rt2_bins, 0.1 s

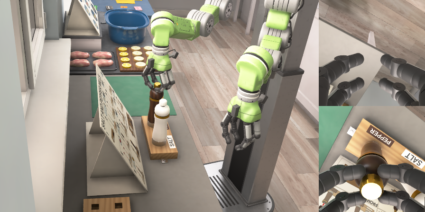R 470 81 191, 0 0 -100, -38 92 0, 13, tips 19 -14 131, 18 15 131, -18 15 131, -18 -14 131. L 384 502 229, 0 0 -100, -26 97 0, 21, tips 18 18 147, 18 -18 147, -18 -18 146, -18 18 147. Base. Camera 994 1253 887, -36 -78 -51, -92 37 8

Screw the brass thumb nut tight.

0 128 128 128 128 128 171 230 128 128 128 128 128 128 128 128 128 128 128 128 128 128 128 128 128 128 212 128 128 128 128 128 128 128 128 128 128 128 128 128 128 128
